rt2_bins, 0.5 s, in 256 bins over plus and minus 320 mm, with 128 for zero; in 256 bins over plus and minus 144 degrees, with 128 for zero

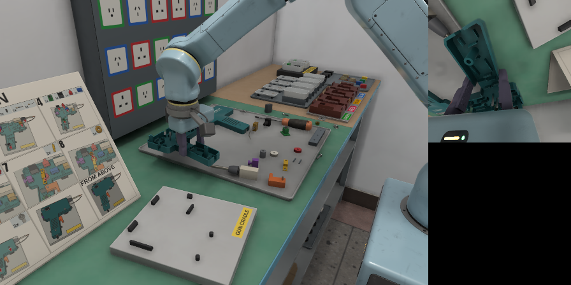R 583 198 79, 0 0 -100, 16 99 0, 45. Base. Camera 200 674 414, 48 -75 -46, -84 -55 1

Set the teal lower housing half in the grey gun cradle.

0 98 169 128 128 128 133 129 128 128 128
